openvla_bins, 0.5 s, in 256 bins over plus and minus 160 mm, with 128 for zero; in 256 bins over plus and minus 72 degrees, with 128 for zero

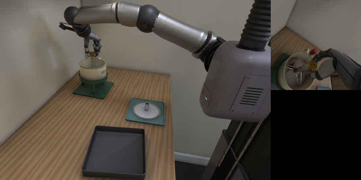R -209 -180 830, -7 85 52, 56 -40 73, 34, tips 13 16 104, 20 63 105, 6 63 105, -9 34 55. Base. Camera 1359, 7 -85 -52

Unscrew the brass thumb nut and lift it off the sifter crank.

128 128 129 129 126 126 78 128 129 128 128 123 128 128 123 128 128 128 128 128 128 128
